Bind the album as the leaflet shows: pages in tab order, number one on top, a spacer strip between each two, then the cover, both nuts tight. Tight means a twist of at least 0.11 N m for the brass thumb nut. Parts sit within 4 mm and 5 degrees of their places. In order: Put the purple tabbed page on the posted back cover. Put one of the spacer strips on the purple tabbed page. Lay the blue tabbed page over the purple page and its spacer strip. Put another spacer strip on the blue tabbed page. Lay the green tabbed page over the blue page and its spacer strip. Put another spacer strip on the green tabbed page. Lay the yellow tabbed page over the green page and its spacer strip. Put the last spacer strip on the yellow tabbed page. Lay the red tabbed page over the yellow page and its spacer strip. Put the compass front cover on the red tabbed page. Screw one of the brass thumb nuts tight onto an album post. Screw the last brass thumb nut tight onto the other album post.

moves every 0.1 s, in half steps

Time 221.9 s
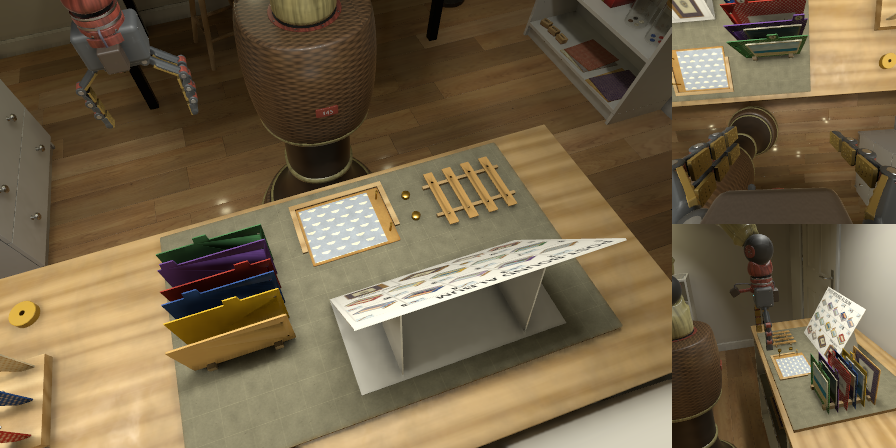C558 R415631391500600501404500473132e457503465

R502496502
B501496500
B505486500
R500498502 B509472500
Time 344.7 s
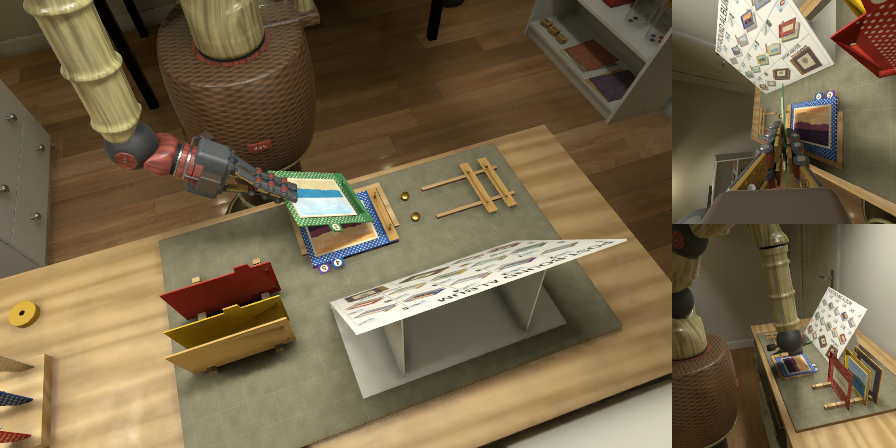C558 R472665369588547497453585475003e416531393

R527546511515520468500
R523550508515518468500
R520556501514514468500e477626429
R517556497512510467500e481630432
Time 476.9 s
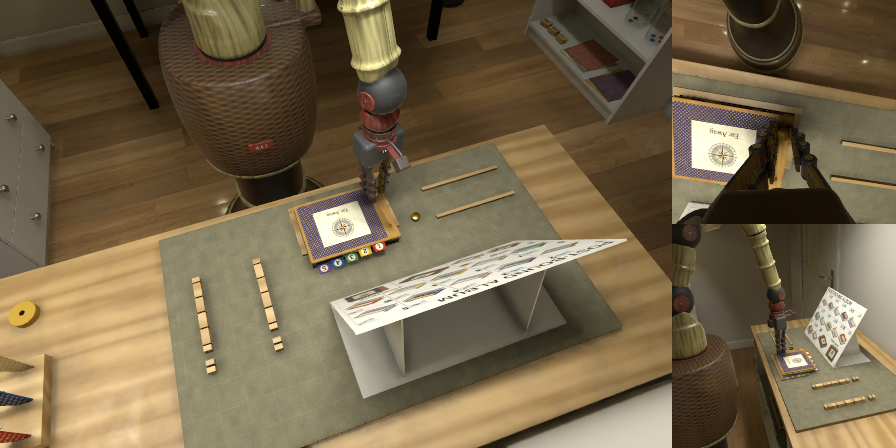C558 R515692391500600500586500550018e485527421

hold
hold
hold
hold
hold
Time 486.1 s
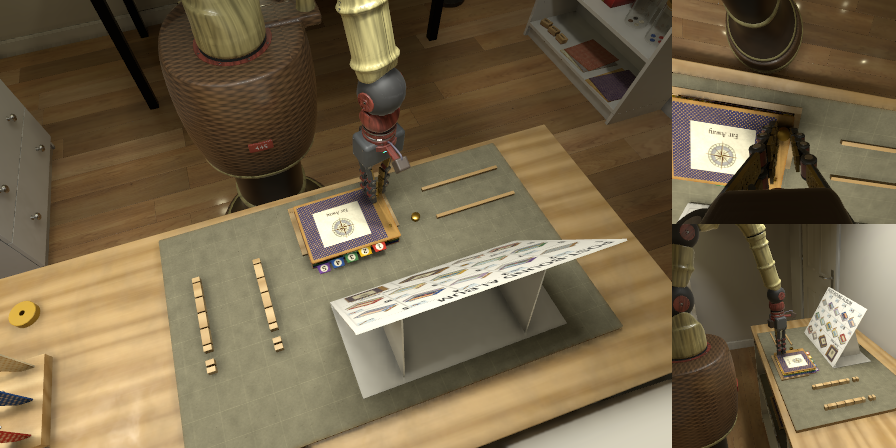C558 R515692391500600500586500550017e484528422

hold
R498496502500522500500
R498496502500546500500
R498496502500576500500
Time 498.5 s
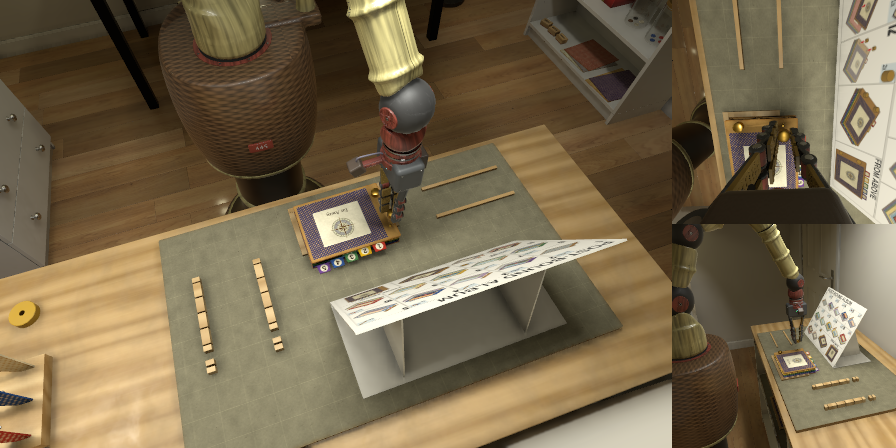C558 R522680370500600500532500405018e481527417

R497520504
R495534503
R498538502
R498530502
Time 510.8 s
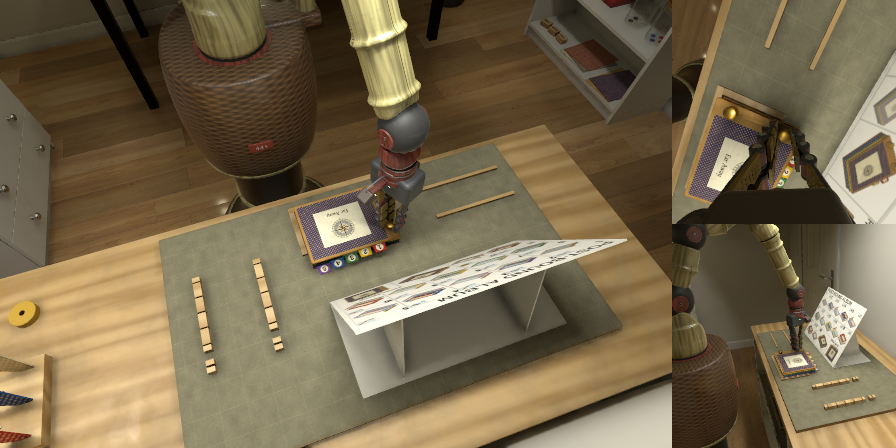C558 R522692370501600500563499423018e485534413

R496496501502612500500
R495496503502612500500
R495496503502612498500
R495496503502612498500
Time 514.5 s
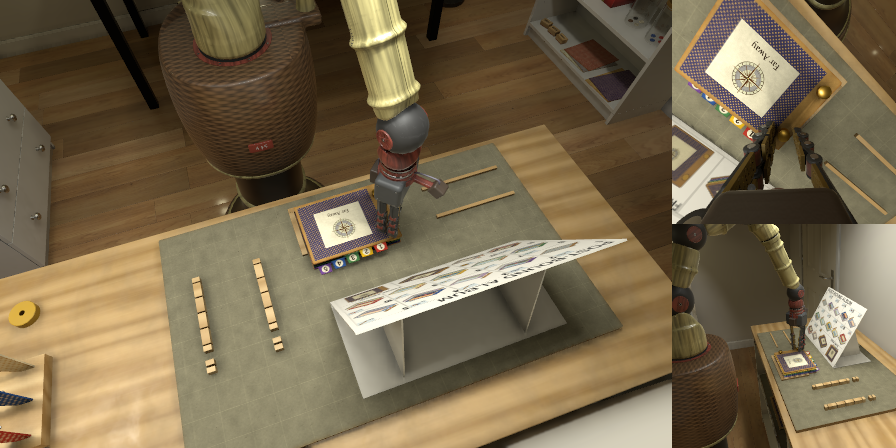C558 R522692370501600500541500591028e485534412

R498496502498396502500
R498496502500390502500
R498496502500388500500
R498498502500388500500
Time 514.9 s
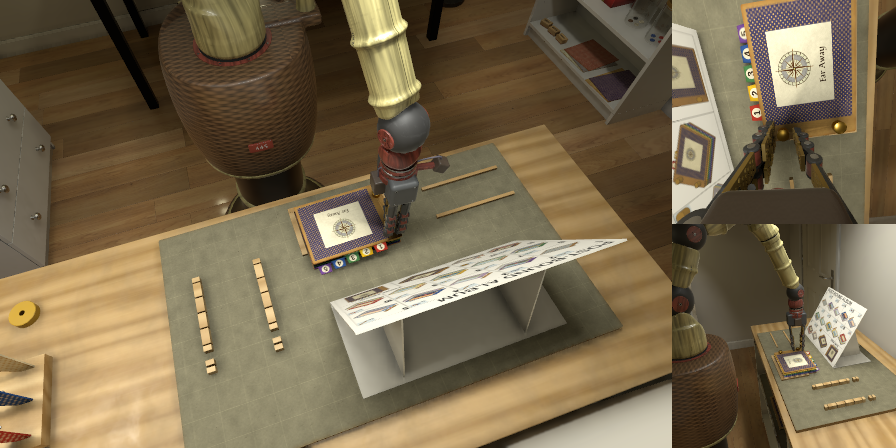C558 R522692370500600500468500595028e485534413

R498496502498388500500
R498496502498390500500
R498496502498390500500
R498498502500388502500
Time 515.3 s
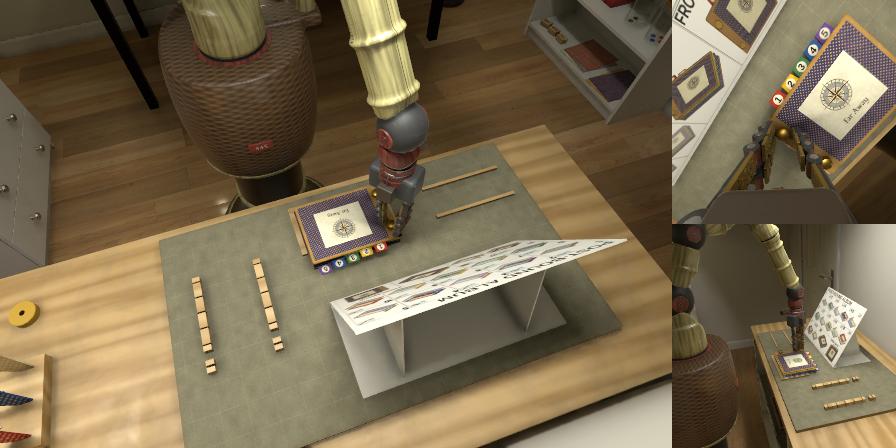C558 R522692370501600500412501547028e485534413

R498496500500388502500
R498496500500388500500
R498496500498390500500
R498496502498388500500
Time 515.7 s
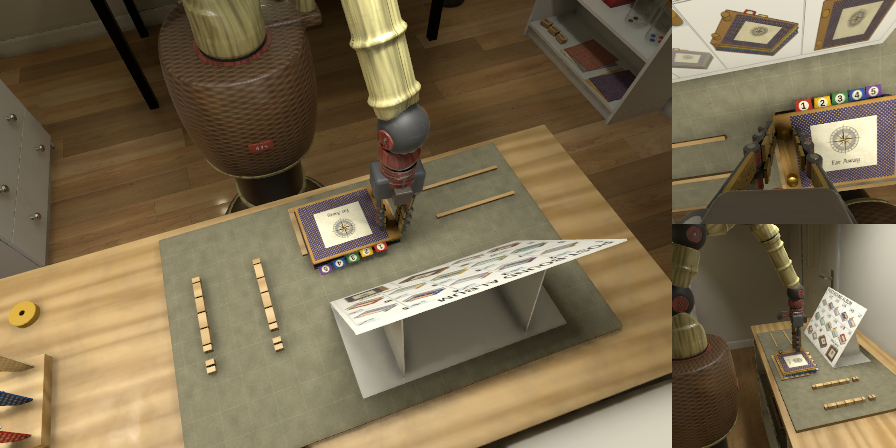C558 R522692370500600500404500472028e485534413

R498496502498388500500
R498496502500388500500
R498498502500390500500
R498498502498388500500
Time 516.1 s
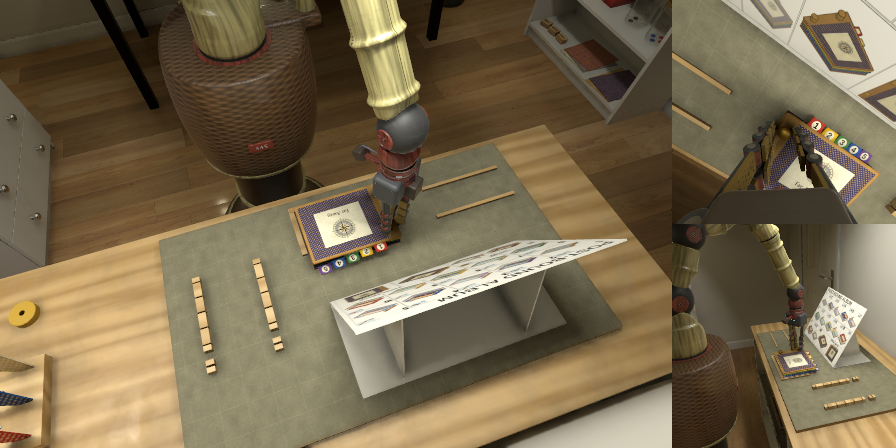C558 R522692370501600500450501413028e485535413

R498496502498388500500
R498494502498388502500
R498496502498390502500
R498498500498388500500
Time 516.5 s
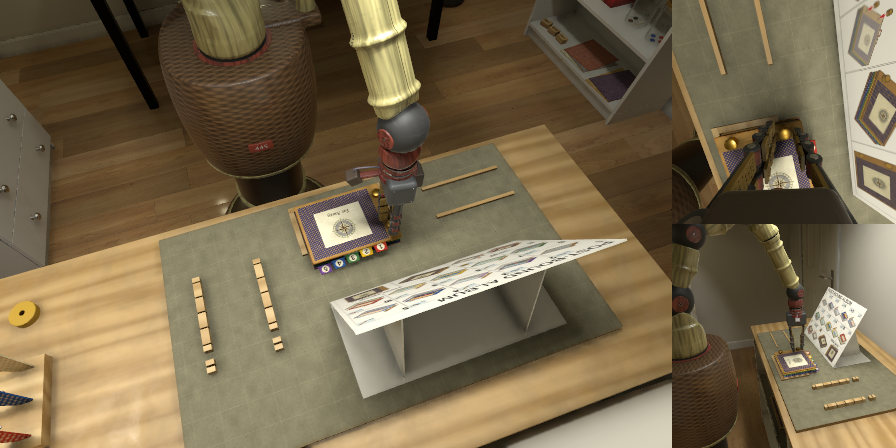C558 R522692370500600500525500403028e485534413

R498498500500388500500
R498496500500388500500
R498496502498390500500
R497496504498390500500
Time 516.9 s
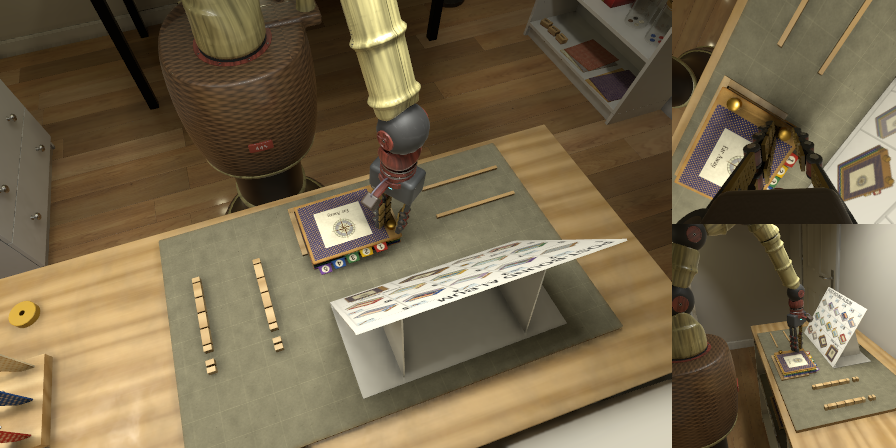C558 R522692370501600500585500447028e485535413

R497496504498388500500
R498496502498388500500
R498496500498400500500
R498496502500420502500
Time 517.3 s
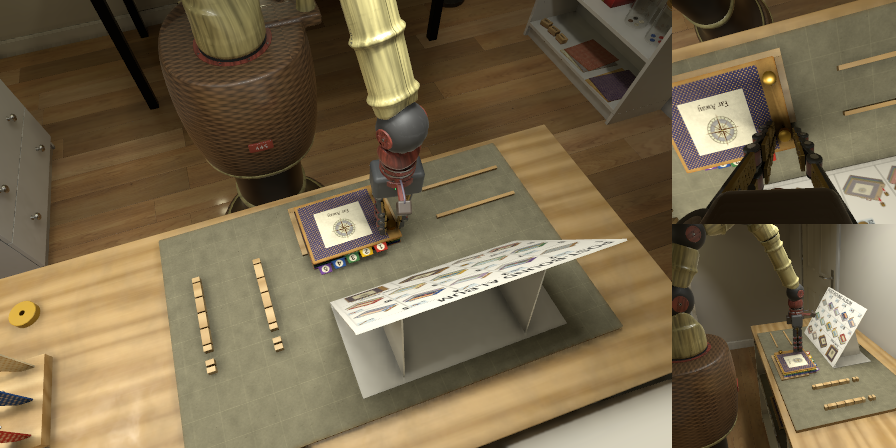C558 R522692370501600500598499519028e484535413

R498496502500448502500
R498498502500476500500
R498498502
hold
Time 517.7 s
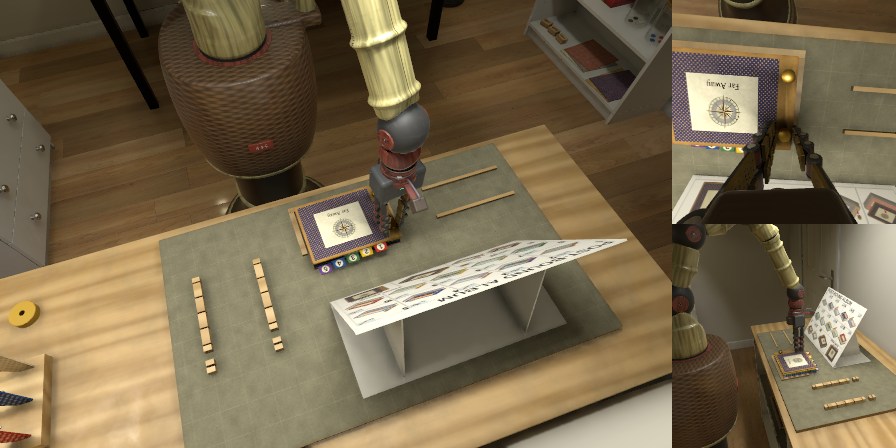C558 R522692370500600500591500542028e485535413

R498496502500500500472
hold
hold
hold
hold
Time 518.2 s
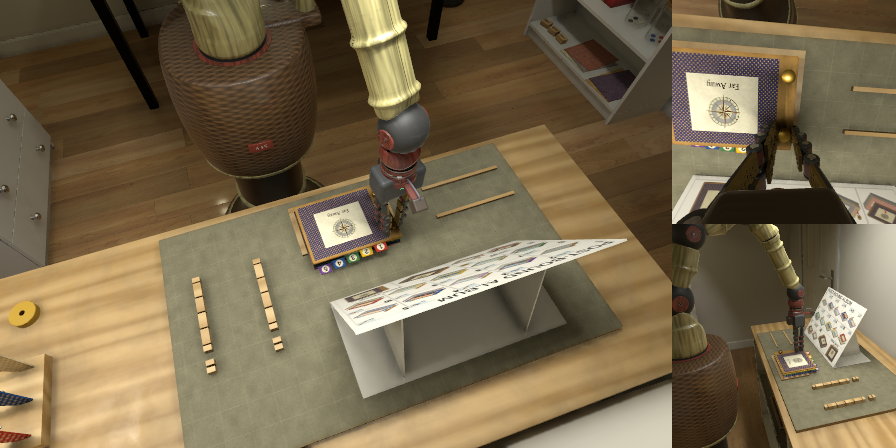C558 R522692370500600500591500542019e485535413

hold
hold
hold
hold
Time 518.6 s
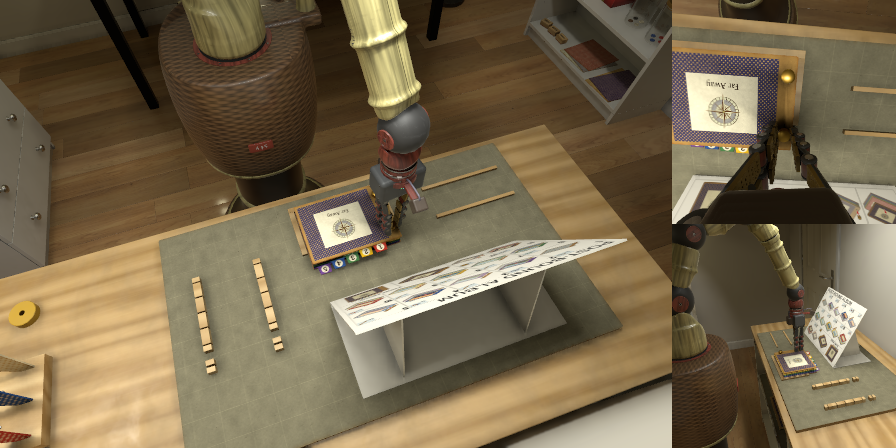C558 R522692370500600500591500542018e485535413

hold
hold
hold
R498496502500522500500
R498496502500546498500
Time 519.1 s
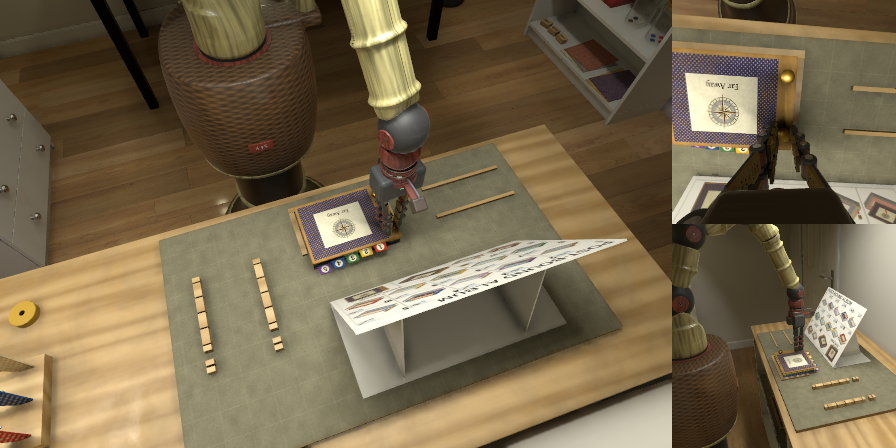C558 R522692370500600500593500538018e485535413

R498496502500576498500
R498496502500596498500
R498496502500610498500
R498496502502612498500
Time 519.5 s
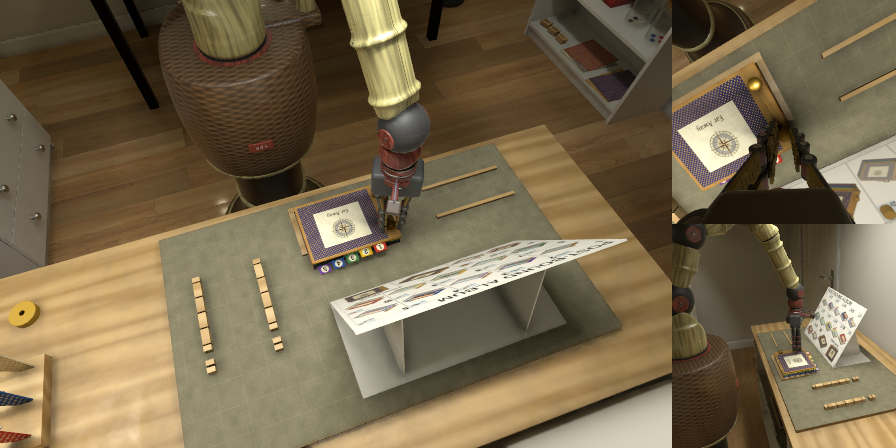C558 R522692370500600500597500478018e485535413

R498496502502612498500
R496496501500612498500
R496496501500612500500
R496496501500610500500
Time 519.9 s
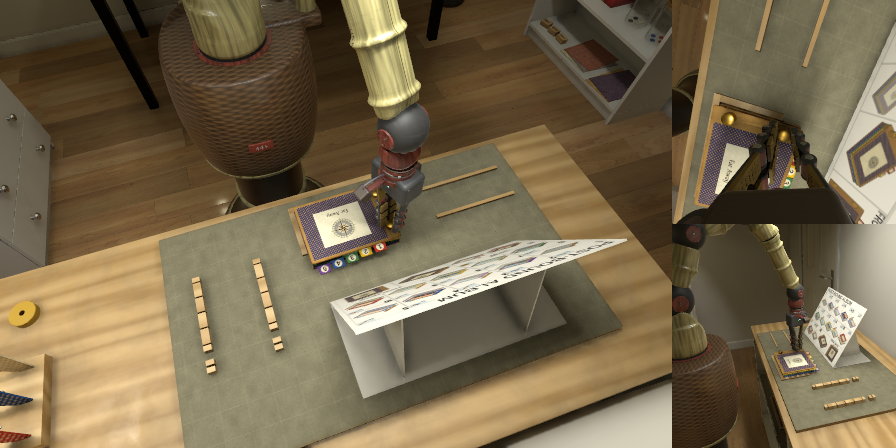C558 R522692370500600500554500416018e485535413

R496496501502610498500
R495496503502606498500
R495496503500584500500
R495496503500558500500
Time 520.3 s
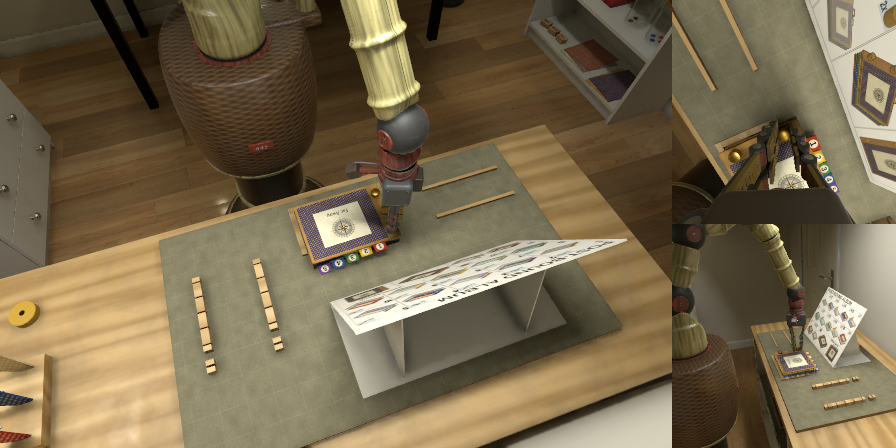C558 R522692370501600500488500401018e485535413

R495496503500540500500
R496496501500536500500
R496496501500536500500
R498496502500542500500
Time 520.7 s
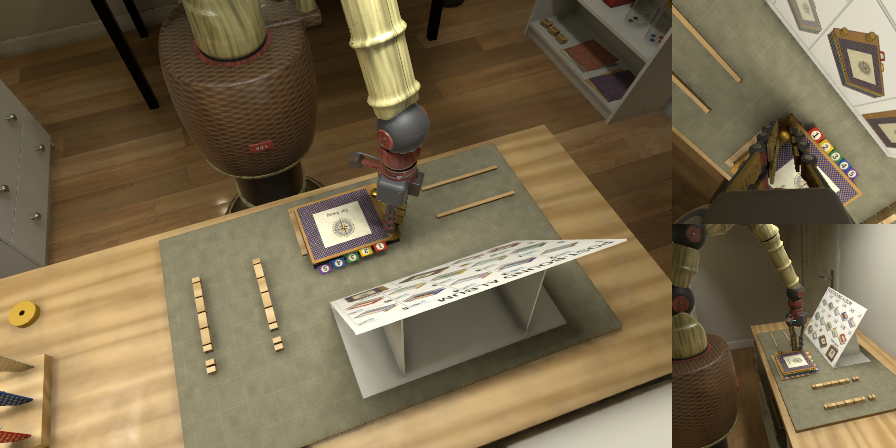C558 R522692370501600500461500408017e484535413

R498496502502564500500
R498496502502590500500
R498496502502608500500
R498496502500612500500
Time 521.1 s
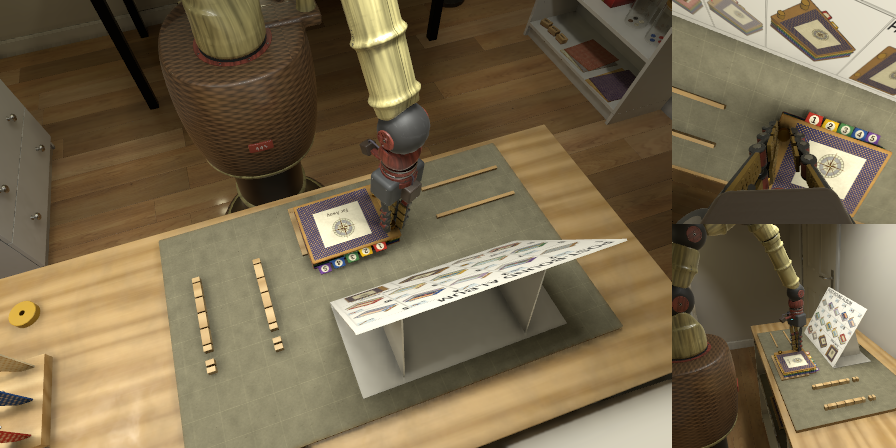C558 R522692370500600500418500442017e485535413

R498496502500612498500
R498496502500612498500
R498496502500612498500
R498496502500610498500
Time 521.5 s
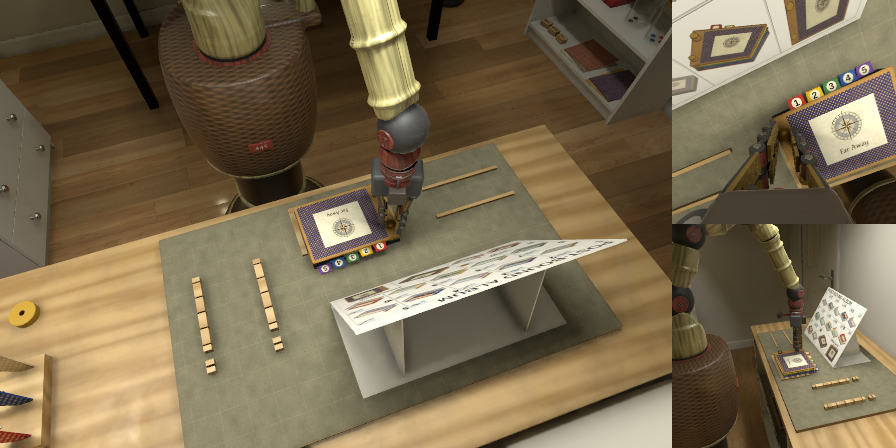C558 R522692370500600500401500516017e485535413

R498496502502610498500
R500496502502612498500
R500496502500612498500
R500496502500612500500
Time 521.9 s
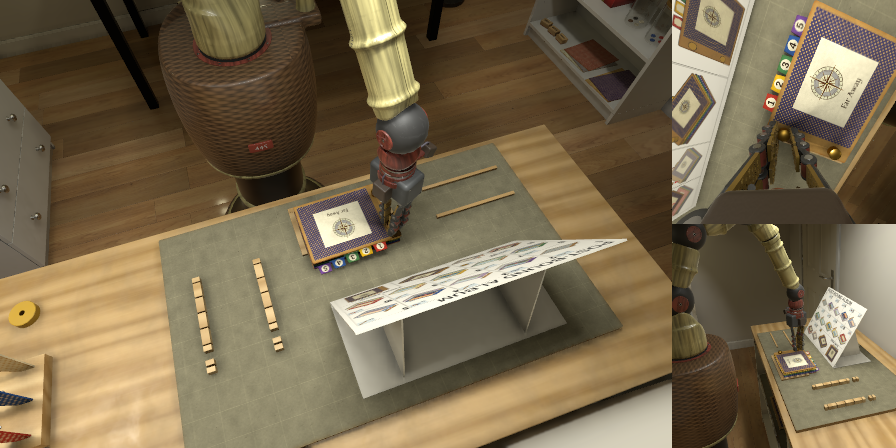C558 R522692370500600500440500580017e485535413

R498496500500612500500
R498496500502612498500
R498496500502610498500
R498496502502608498500
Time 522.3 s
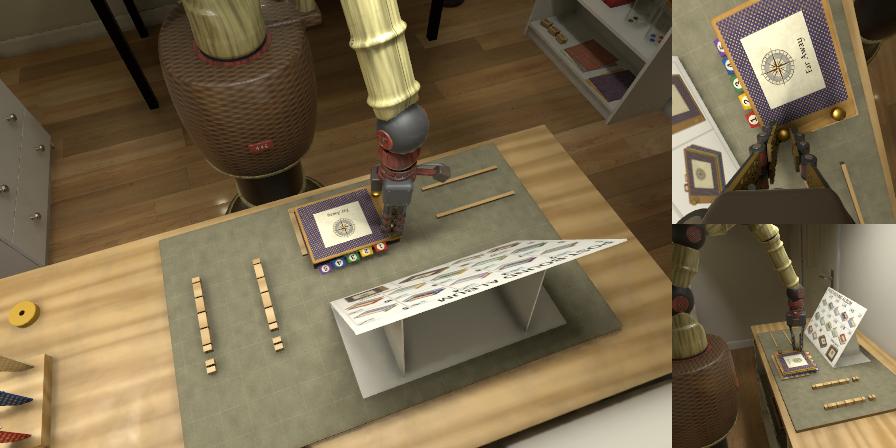C558 R522692370501600500512500599017e485535413

R498496502500590500500
R498496502500566500500
R498496502500536500500
hold
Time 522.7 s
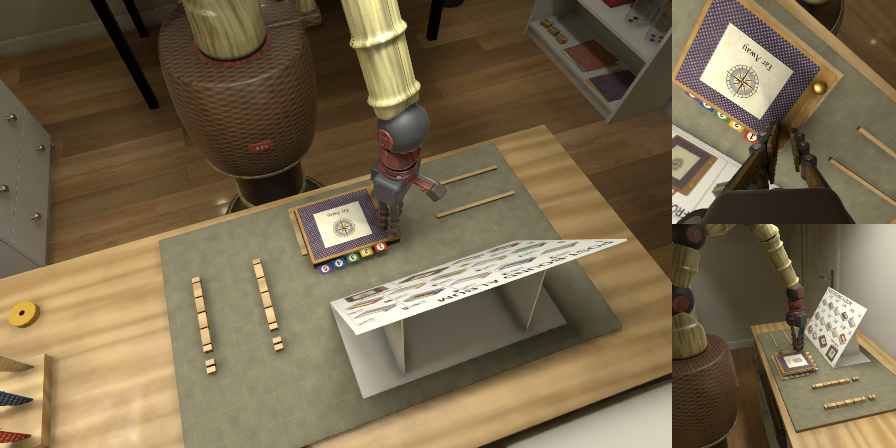C558 R522692370500600499557500582017e485535413

hold
R498496502500500500500
hold
hold
R498496502500500500510
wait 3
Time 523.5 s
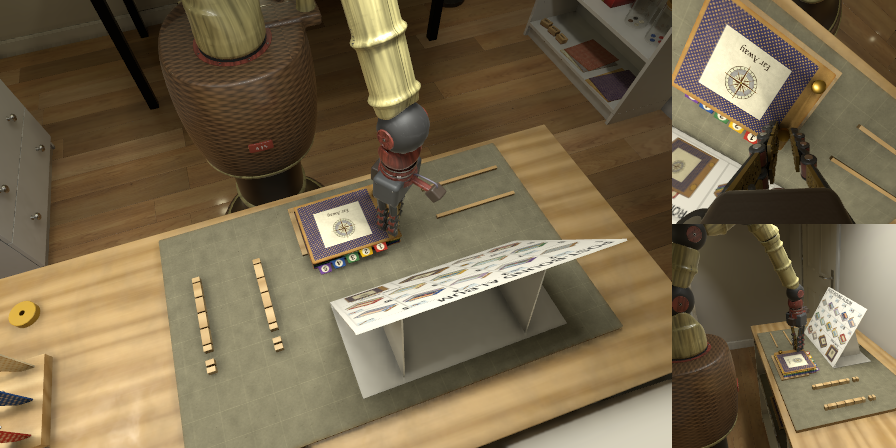C558 R522692370500600499558500582018e485535413

hold
hold
R498496502500490500500
R498496502500468500500
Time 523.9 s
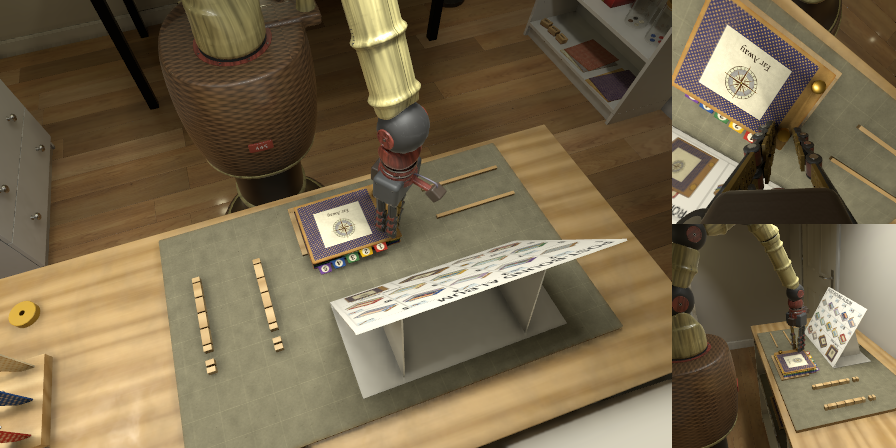C558 R522692370500600500556500583027e485535413

R498496502500440500500
R498496502500414500500
R498496502500396500500
R498498502498390500500
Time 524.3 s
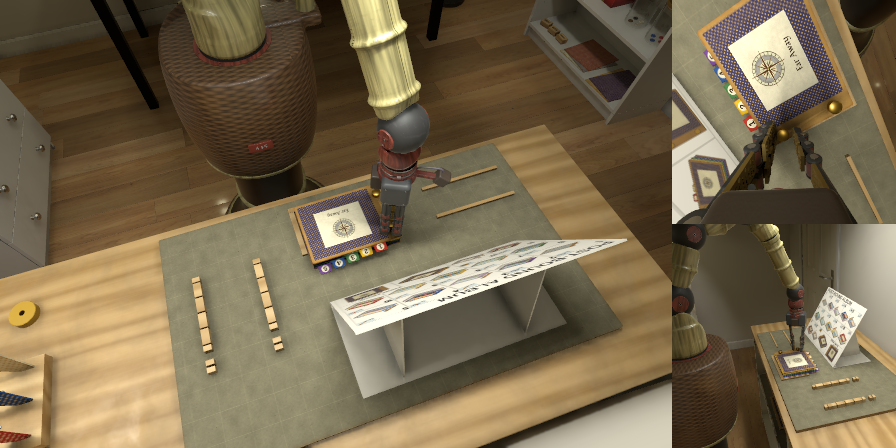C558 R522692370500600500506500600027e485535413

R498498502498388500500
R496496501498388500500
R496496501500388502500
R498496500500388502500
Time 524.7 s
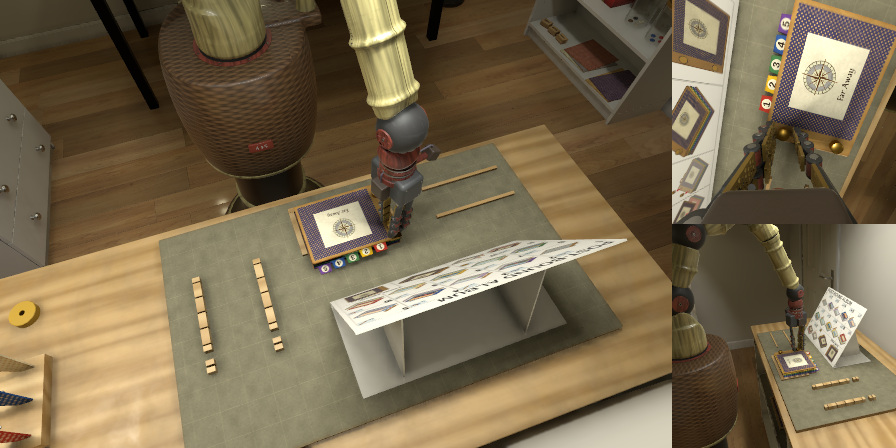C558 R522692370501600500435500576027e485535413

R500498502500388500500
R498496502498390500500
R496496501498390500500
R498496500498388500500
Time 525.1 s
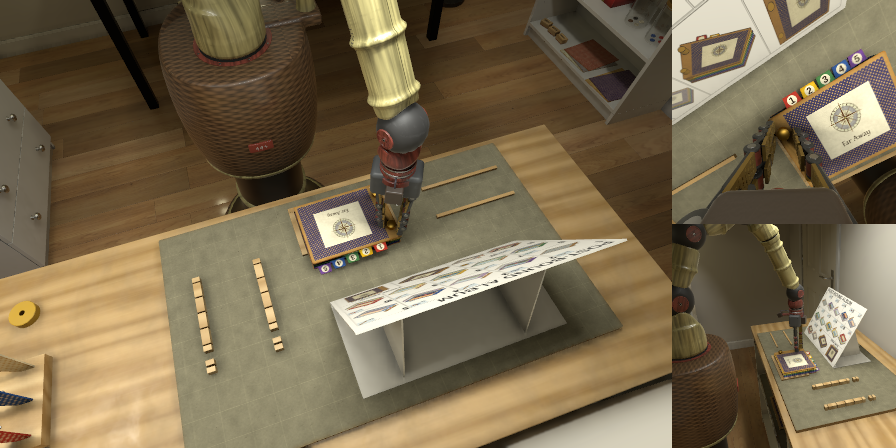C558 R522692370500600500400500510027e485535413

R498498502500388500500
R498498502500388502500
R498496502498388502500
R498496502498388500500
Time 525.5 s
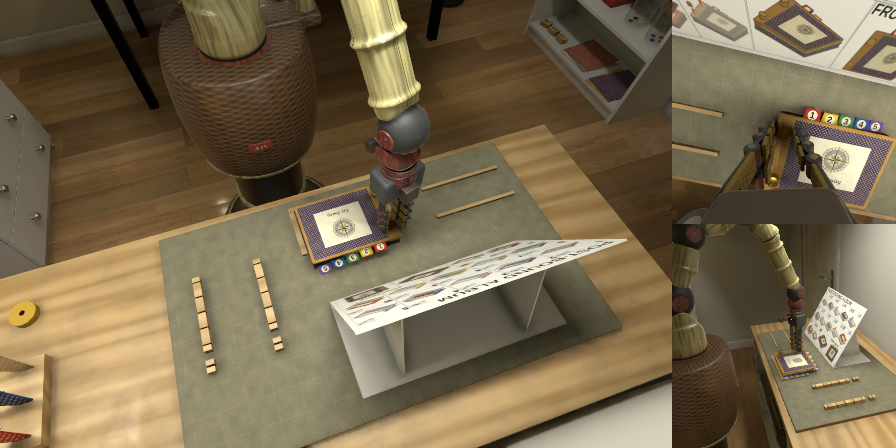C558 R522692370500600500422500437027e485535413

R498496502498390500500
R498496502500390500500
R498496502500388500500
R498496502498388500500
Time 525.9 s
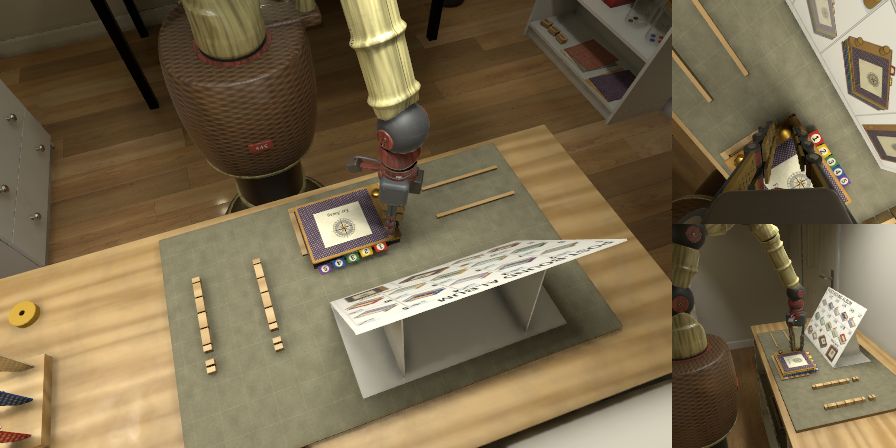C558 R522692370501600500487500401027e485535413

R498498502498388500500
R498496502498388502500
R498496502498388502500
R498496502498390500500
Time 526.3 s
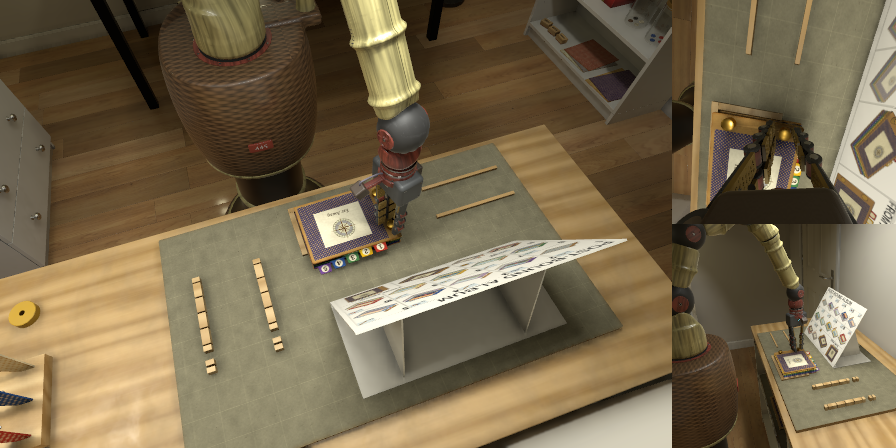C558 R522692370500600500560500420027e485535413

R498498502500390500500
R498498500500388500500
R498496500498388500500
R498496502498388500500
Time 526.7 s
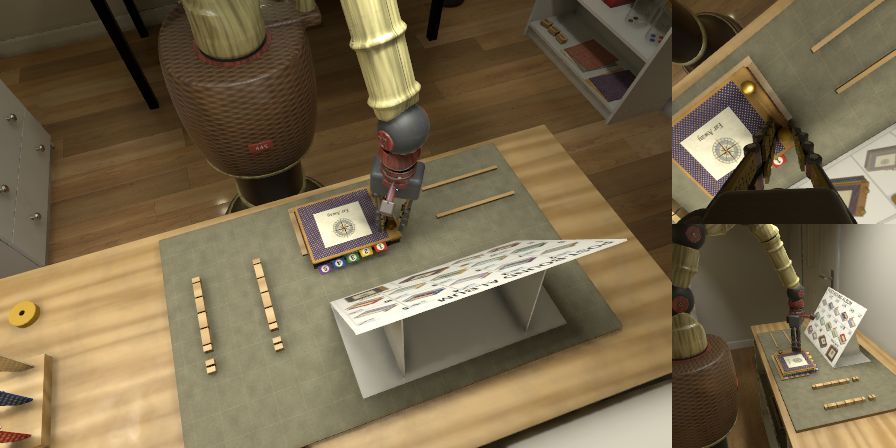C558 R522692370501600500599499484027e484535413

R497496504498400500500
R498496502500420500500
R498496502500450500500
R498496500500476500500
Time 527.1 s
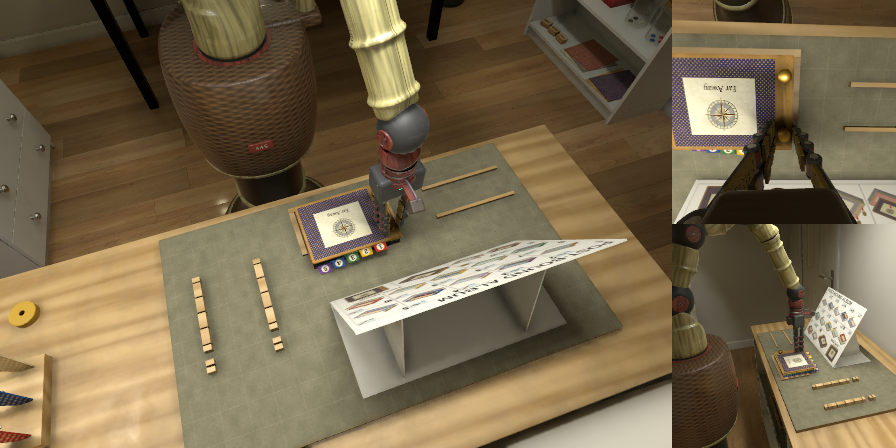C558 R522692370501600500592499539027e484535413

hold
hold
R497498504500500500472
hold
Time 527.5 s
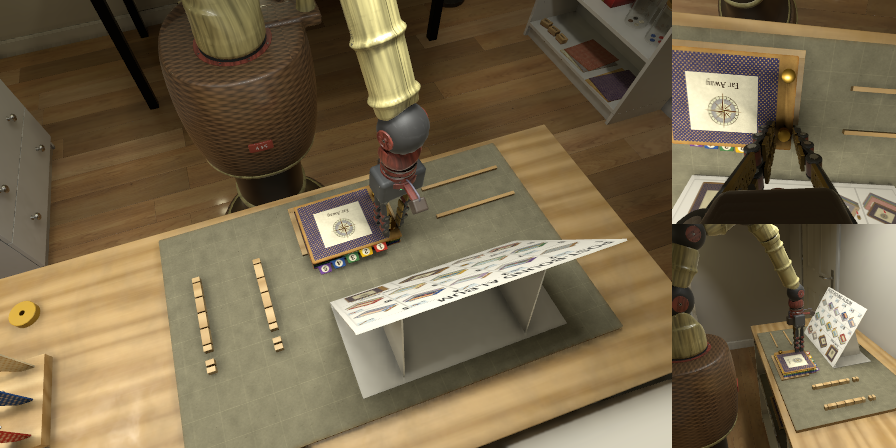C558 R522692370500600500591499542027e484535413

hold
R498496500
hold
hold
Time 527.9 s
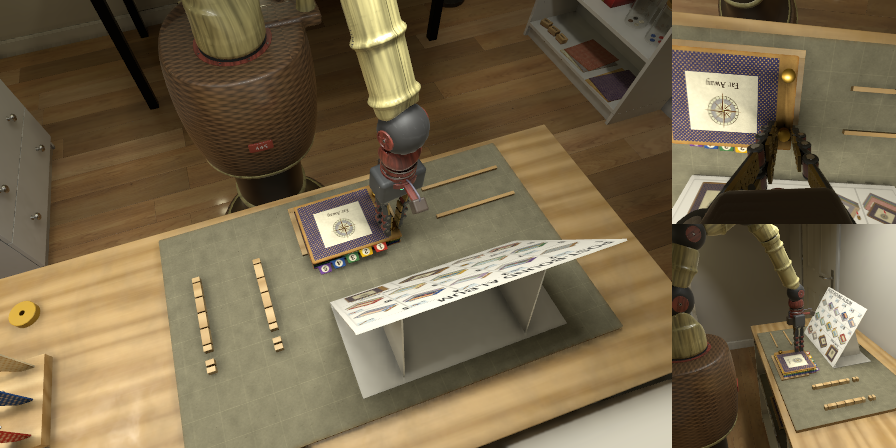C558 R522692370500600500591499542019e485535413

hold
hold
hold
hold
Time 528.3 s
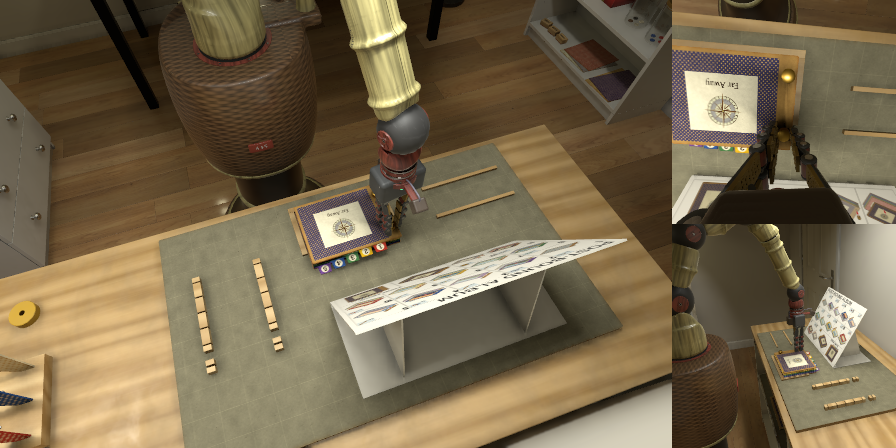C558 R522692370501600500591499542018e484535413

hold
hold
R496496501500522500500
R496496501500546500500
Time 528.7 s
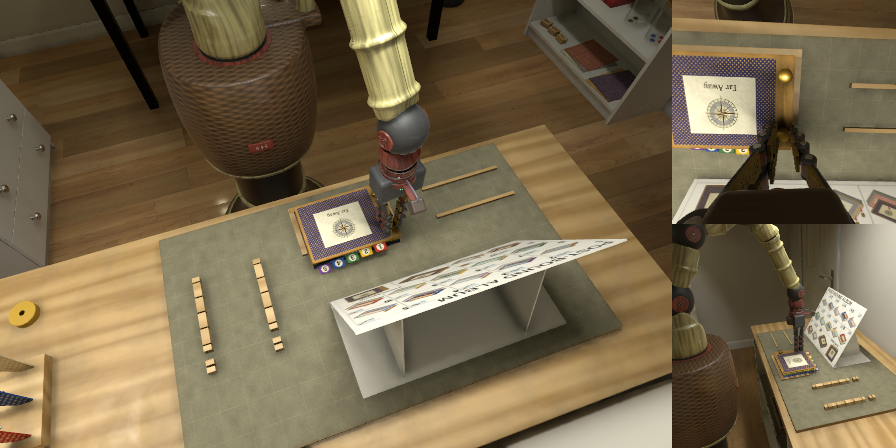C558 R522692370501600500594499534017e484535413

R498496502500576500500
R498496502500598500500
R498496502500610500500
R498496502500612500500
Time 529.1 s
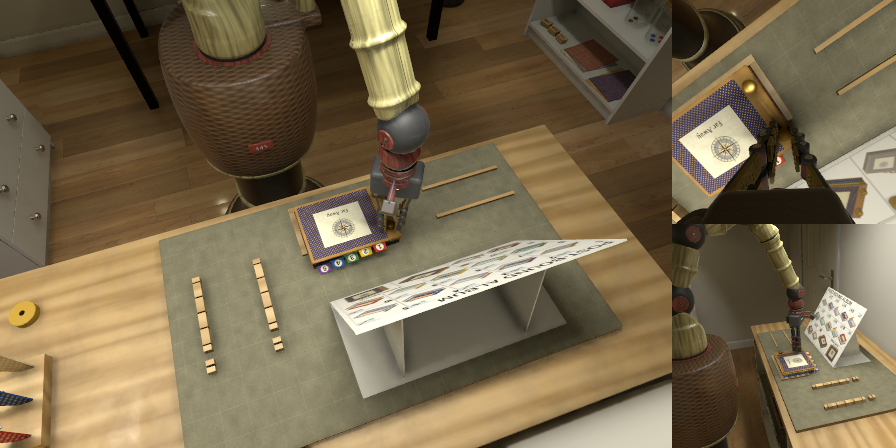C558 R522692370500600500595500468017e485535413

R497496504502612498500
R497496504502612498500
R498496502502612498500
R498496502500610500500
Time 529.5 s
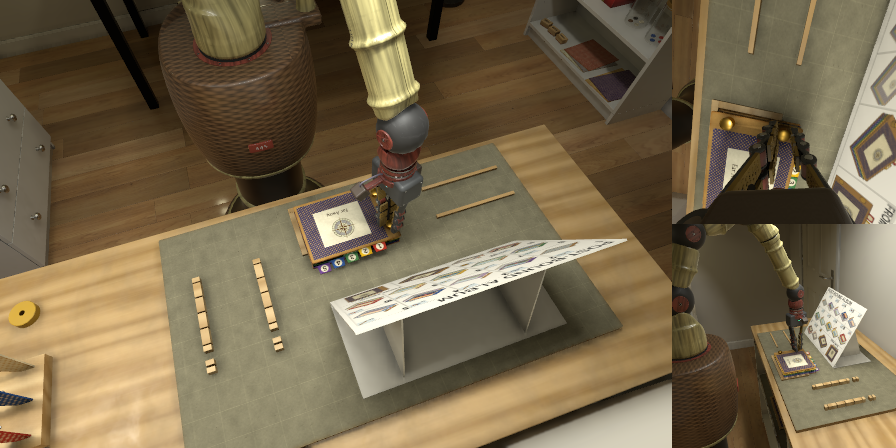C558 R522692370501600500546500411017e484535413

R498496502502612500500
R498496502502612500500
R498496502502612498500
R498496502502612498500
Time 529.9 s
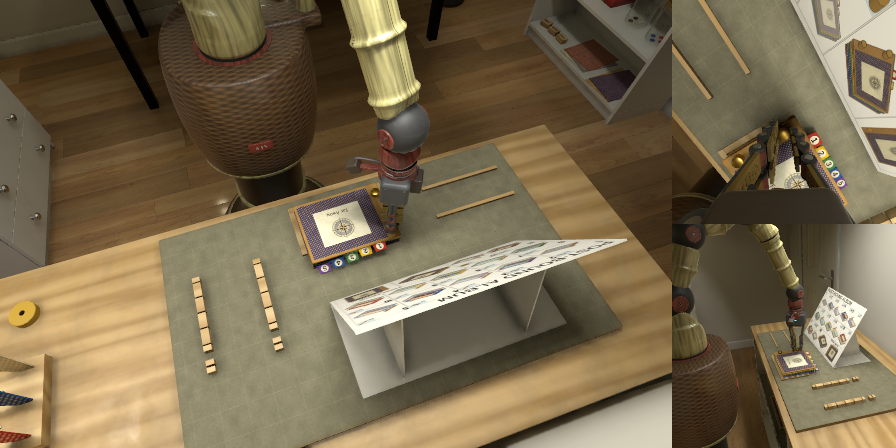C558 R522692370500600499472500404017e485535413

R498496502502612498500
R498496502502612498500
R498496502502612498500
R498496502502608498500
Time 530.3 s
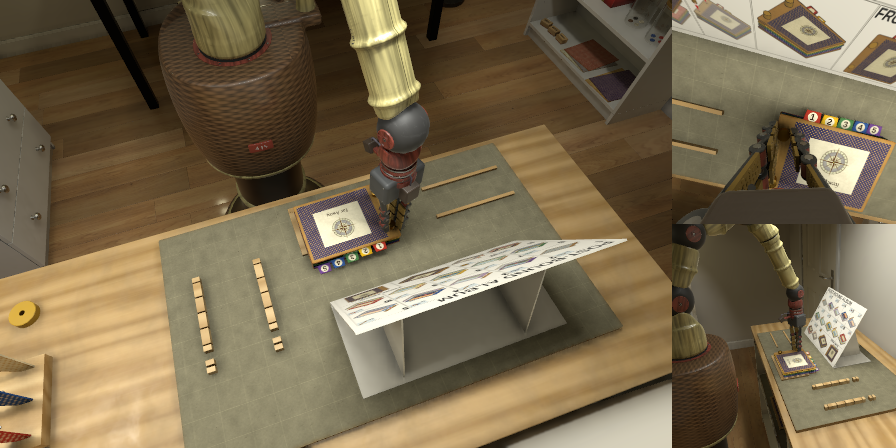C558 R522692370500600499413500451017e485535413

R500496502502584498500
R500496502500558498500
R500496502500542498500
R498496502500538498500
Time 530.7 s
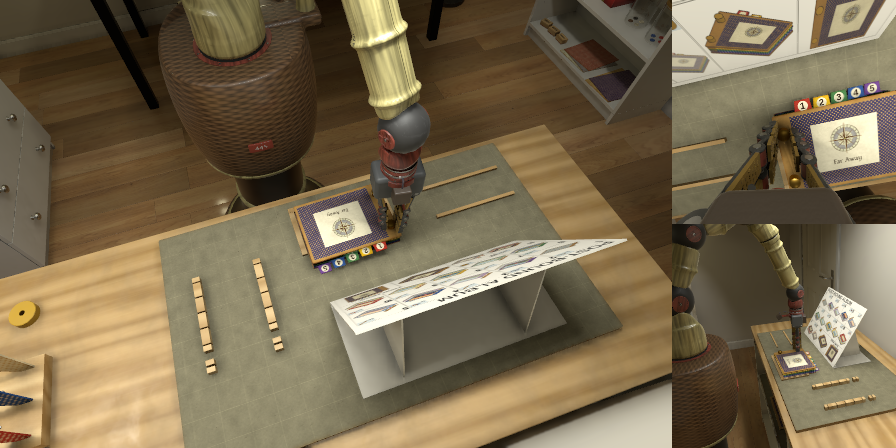C558 R522692370500600500401500489017e485535413

R498496502500536498500
R498496500500536498500
R498496500500538498500
R498496502500488500500
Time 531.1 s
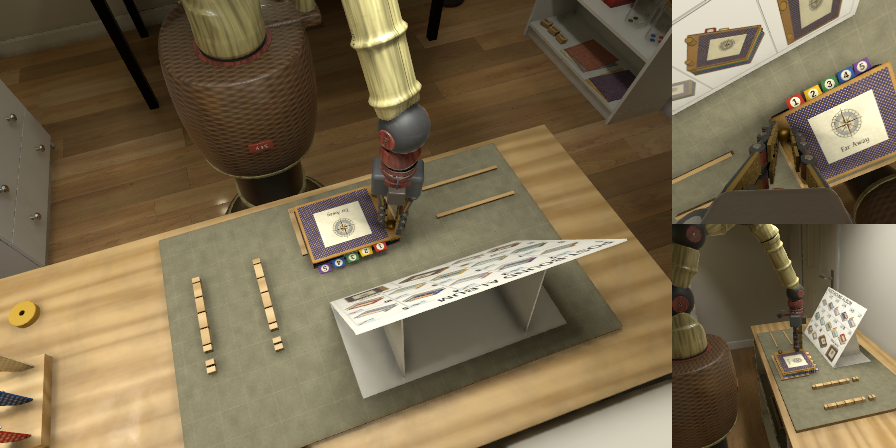C558 R522692370500600500401500513017e485535413

hold
hold
hold
hold
R498496502500514500500
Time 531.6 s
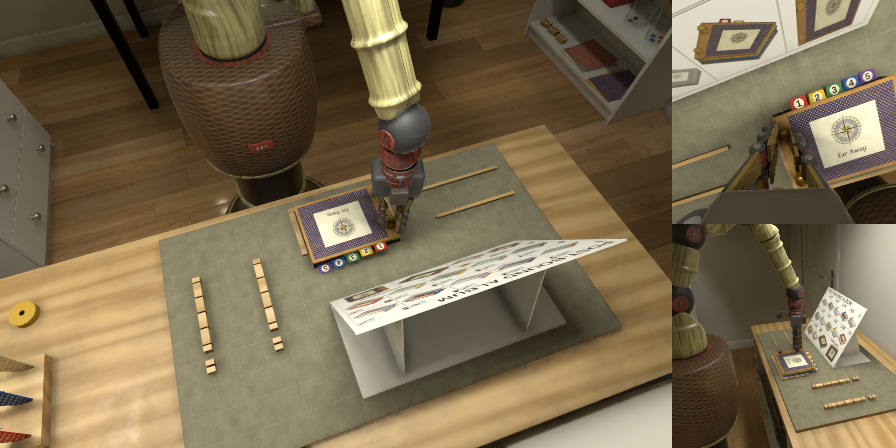C558 R522692370500600500400500499017e485535413

R498496502500530500500
R498496502500552500500
R498496502500566498500
R498496502500574498500
